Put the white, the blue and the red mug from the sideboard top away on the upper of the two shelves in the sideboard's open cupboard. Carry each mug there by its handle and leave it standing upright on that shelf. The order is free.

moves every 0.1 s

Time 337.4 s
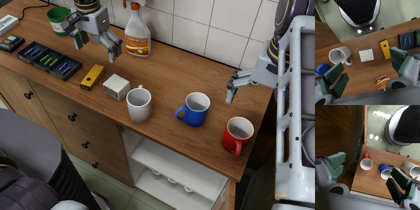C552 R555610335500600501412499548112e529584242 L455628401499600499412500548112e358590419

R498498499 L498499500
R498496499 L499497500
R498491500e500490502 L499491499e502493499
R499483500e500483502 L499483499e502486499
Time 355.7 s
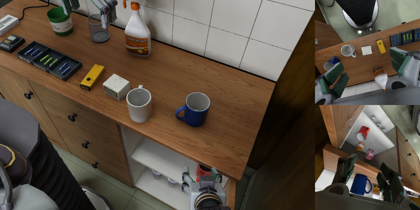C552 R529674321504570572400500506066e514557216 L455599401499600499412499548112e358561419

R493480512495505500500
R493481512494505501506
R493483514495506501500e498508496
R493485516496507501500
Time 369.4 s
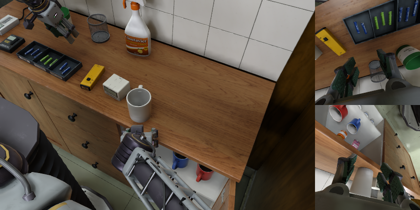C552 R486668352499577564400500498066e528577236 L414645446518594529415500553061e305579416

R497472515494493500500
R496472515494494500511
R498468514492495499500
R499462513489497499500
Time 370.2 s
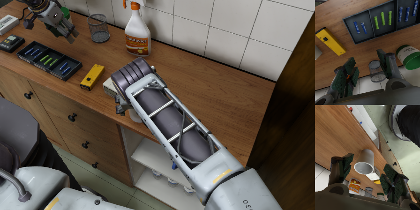C552 R485643362495590542401500487082e532577248 L414645446518594529415500553061e305579416

R500491500
hold
R499499499499500499503
hold
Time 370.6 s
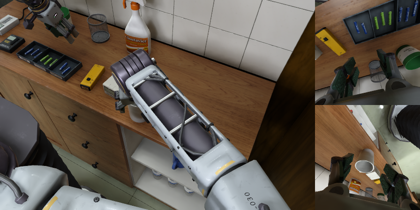C552 R485641362495591540401500488083e533576250 L414645446518594529415500553061e304579416

R499499499500500500500
hold
hold
hold
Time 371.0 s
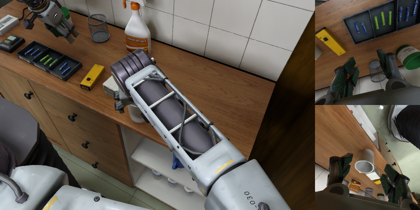C552 R485641362495591540401500488085e533576250 L414645446518594529415500553061e304579416

hold
R500498500
L499498499
hold
R499499499
L499498499
hold
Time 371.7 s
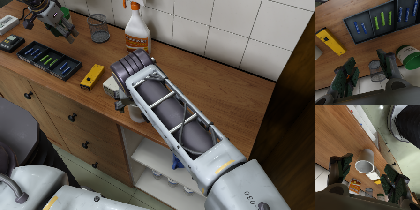C552 R485641362495591540401500488085e533576250 L414645446518594529415500553061e304579416

R499498500500500500467
R496497507500497500500
R491494517501492500460
R487496532501486500460 L499499500
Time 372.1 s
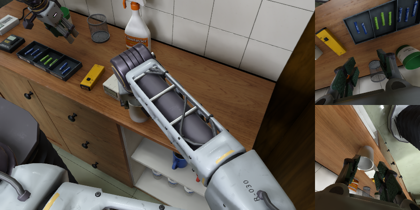C552 R483640367492591540402500480039e533577253 L414645446518594529415500553061e304579416

R483502545501480500460
R483509553501478500478 L499499500
R485515555501477501483e499513561
R488517548501480501500
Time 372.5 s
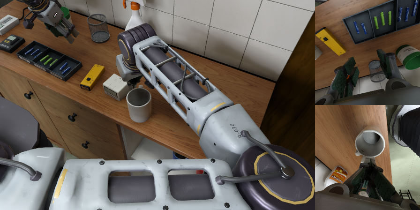C552 R477645389479591536413499450000e535582276 L414645446518594529415500553061e304579416

R492516539501484500500
R495519524501490500500
R497524513501494500500
R503520504
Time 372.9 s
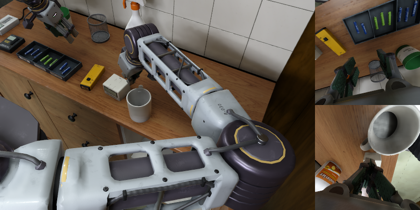C552 R475654399474591533421499439000e532587289 L414645446518594529415500553061e304579416

R510511500
R520503498500501499500
R528500497499502498500
R532501496500501500500
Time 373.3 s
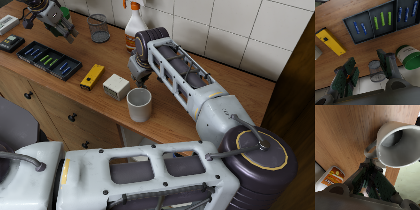C552 R484656399476591533420501440000e533587287 L413645446518594529415500553061e304579416

R533506494502499502500
R530509491506497505500e503499477
R525510488509495507500
R522509484510494508500
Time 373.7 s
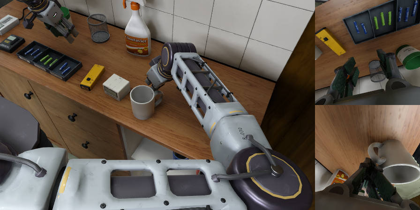C552 R496660395467585540423500436000e534587278 L414645446518594529415500553061e304579416

R520508480510494508500
R518505476510494509500
R515504474510494509500
R512502474509494509500
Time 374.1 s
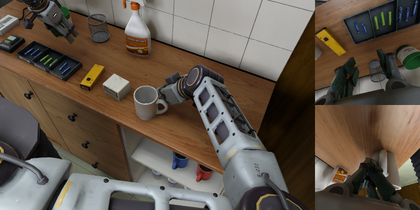C552 R504663386453574548429500430000e533588264 L414645446518594529415500553061e304579416

R509500475508493509500
R507498479507494507500
R506496483506495506500
R509490486504497504500
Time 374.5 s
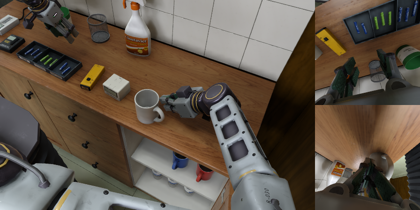C552 R508662378442564550434500425000e532588256 L414645446518594529415500553061e304579416

R515483486
R517480486502499501500
R514485487502497503510
R510495488504494506500
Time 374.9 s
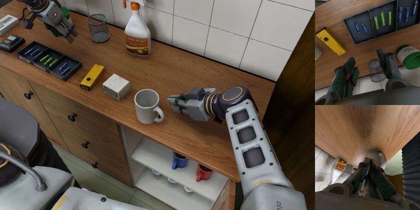C552 R514656372439561550436500423008e532585251 L414645446518594529415500553061e304579416

R506504488506490509536
R503510488508488511500
R502511488509488512540
R502509490507490511540
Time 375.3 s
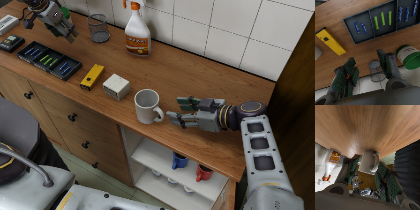C552 R517660367423544545450500414063e531590254 L414645446518594529415500553061e304579416

R501506492505493508531e500512516
R500502495503496505500
R499500497501497502500
R498500498
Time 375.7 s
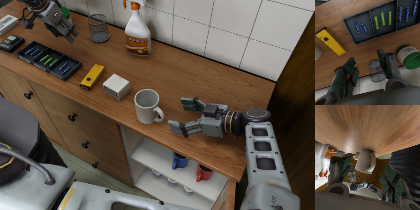C552 R517662366417538541455500411084e531593258 L414645446518594529415500553061e304579416

hold
hold
R495499496500505500492
R491499492500511500480
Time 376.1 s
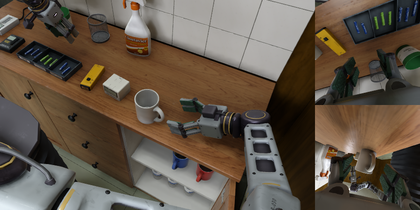C552 R516662365419538545451500413078e531593257 L414645446518594529415500553061e304579416

R487499488500516500500
R485498488500518500480
R484500492500516500500
R484503499500511500480
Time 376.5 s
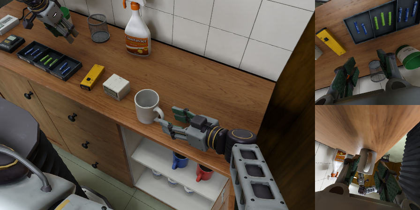C552 R510663361432538562432500426048e530585244 L414645445518594529415500553061e304579416

R484505507500505500500
R485505510501502500460
R491503507501500500464
R496500502500500500500
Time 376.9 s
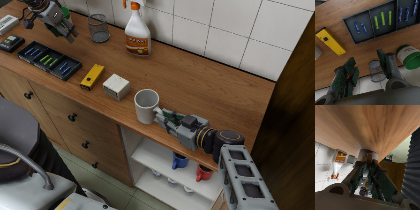C552 R506665364433537564431500428014e530587245 L414645446518594529415500553061e304579416

hold
hold
R499494500
R499490500
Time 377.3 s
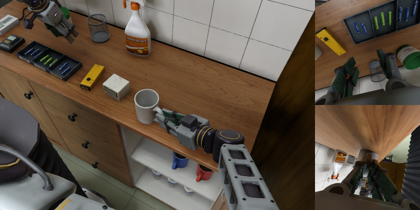C552 R506664364434538564430500428014e530587244 L414645446518594529415500553061e304579416

R499484500
R499483499
R499487499
hold
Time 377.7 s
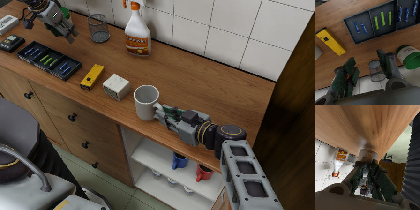C552 R506659364434538564430500428014e529584243 L414645446518594529415500553061e304579416

hold
R499498500501500501500
hold
hold
hold
